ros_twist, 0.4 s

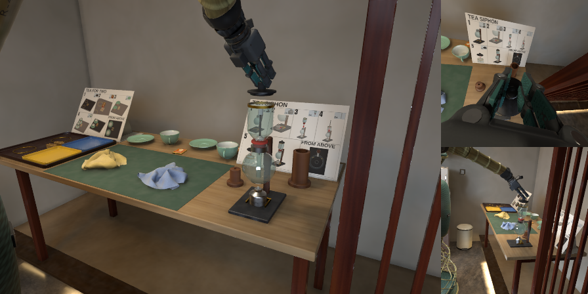R 828 -56 406, 73 9 -68, 13 -99 1, 22. Base. Camera 207 -612 473, 61 73 -31, 77 -64 -1

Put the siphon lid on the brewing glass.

twist: {linear: {x: 0.000, y: 0.005, z: -0.010}, angular: {x: 0.00, y: 0.00, z: 0.00}}
gripper: {position: 0.021}
cmd_vel: {linear: {x: 0.000, y: 0.000}, angular: {z: 0.000}}
